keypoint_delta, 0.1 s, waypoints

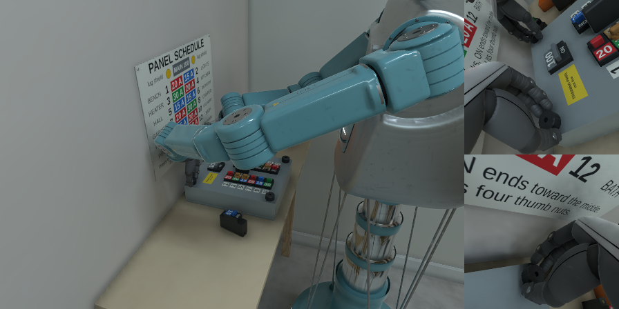R -67 559 997, -3 100 2, -38 -3 92, 26, tips 15 26 125, 24 67 125, 7 67 125. L -141 559 798, -3 100 1, -9 1 -100, 26, tips 15 -26 124, 23 -67 125, 6 -67 125. Base. Camera 631, -2 51 86, 100 3 0

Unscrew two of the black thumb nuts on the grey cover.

R500500500503500510497500489t500500500i500491500m500491500 L500500500507500505492500494t500501500i500508500m500508500 B500500500
